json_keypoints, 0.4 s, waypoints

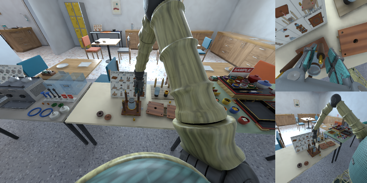R 729 -355 164, 0 1 -100, -96 -29 0, 38. Base. Head -27 41. Camera 127 -39 771, 67 -34 -66, -45 -89 0
{"arm": {"points": [728.8, -356.5, 284.0, 756.4, -347.0, 164.1, 701.1, -363.6, 164.0]}, "base": [0.0, 0.0, 0.000], "head": [-0.468, 0.714]}

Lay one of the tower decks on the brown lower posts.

{"arm": {"points": [721.3, -361.7, 350.6, 748.9, -352.4, 230.6, 693.5, -369.0, 230.5]}}
